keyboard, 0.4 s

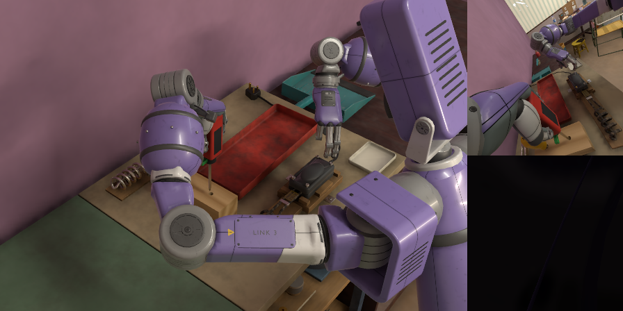R 259 963 1212, 0 100 -1, 1 -1 -100, 76, tips 15 1 124, 24 92 126, 6 92 125, -10 40 66. L -29 844 1054, 2 100 1, -49 2 -87, 35, tips 12 -24 124, 18 -73 125, 3 -75 126, -14 -67 121. Base. Camera 1926, 1 64 77, 100 -2 0

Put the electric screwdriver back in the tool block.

R> a22 f7 s29 q27 x1 L> x15
